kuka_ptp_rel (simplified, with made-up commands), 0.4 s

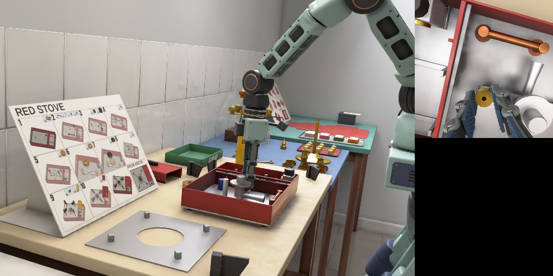R joints -52 44 -44 113 46 42 130, 460 137 880, 0 1 -100, -51 86 0, 24. Torso joints 385. Base. Camera 110 1331 1236, 37 -91 -19, -92 -39 8

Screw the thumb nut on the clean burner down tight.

PTP_REL {A1 -0.38, A2 -0.26, A3 -0.35, A4 -0.02, A5 -0.65, A6 0.32, A7 0.24}
GRIP(34.3)
